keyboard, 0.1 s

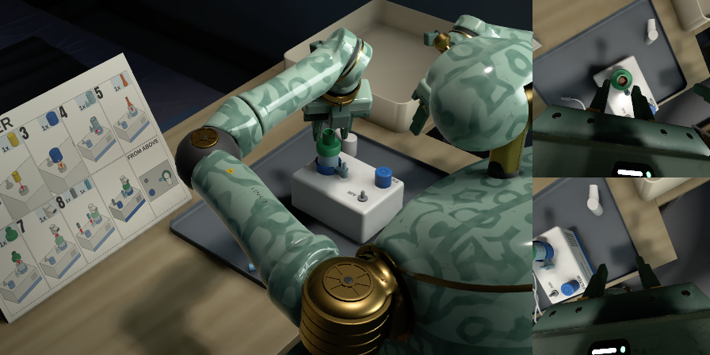R 273 909 1349, -21 94 28, 81 0 59, 50. L 90 880 1280, -6 93 38, 99 1 12, 37. Base. Camera 1053, -2 61 79, 100 2 0

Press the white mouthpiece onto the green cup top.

R> a15 f6 w12 e2 L> a3 r7 s13 q1 z3
